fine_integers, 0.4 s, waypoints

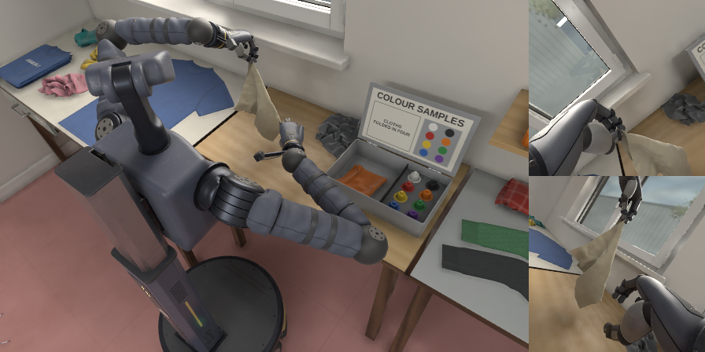R 461 -62 145, 41 43 -81, 67 46 58, 44, tips 15 17 124, 24 77 126, 6 76 125, -10 40 66, -21 39 59. L 534 111 355, 25 -4 -97, -96 13 -26, 0, tips 17 -49 121, 24 -56 125, 5 -49 122, -10 -43 56, -22 -42 51. Base. Camera -259 -649 1006, 47 47 -75, 61 -79 -11
46109,-6177,14544,12718,25169,8839,4442,1500,1715,12437,2368,7680,12552,624,7635,12535,-992,4037,6588,-2096,3910,5933,53386,11055,35481,-19530,22273,-2993,0,1669,-4887,12093,2410,-5613,12521,546,-4922,12238,-1007,-4335,5568,-2195,-4195,5080,0,0,0

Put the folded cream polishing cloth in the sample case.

45913,-5574,14924,15241,24363,10153,4488,1507,1645,12436,2370,7660,12549,627,7651,12537,-1021,4013,6653,-2145,3903,5894,53770,11092,35431,-21469,20203,-2740,0,1853,-6537,11257,2063,-4199,11919,509,-4258,11850,-998,-4294,5566,-2159,-4194,5076,0,0,3
